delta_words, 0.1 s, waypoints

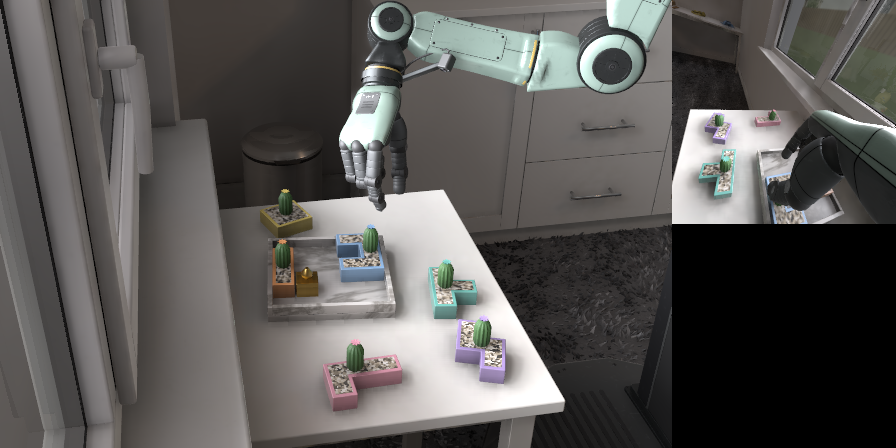R 85 693 1213, 20 97 -16, -52 -3 -86, 25, tips 20 26 148, 19 87 150, 8 52 89, -13 48 80. Base. Camera 851, 0 53 85, 100 0 0

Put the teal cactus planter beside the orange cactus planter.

R right 33 up 18 near 20 tipnear 5 cw 8 tipright 10 open 1t500500500i501500500m500500500r500500500 B499500500
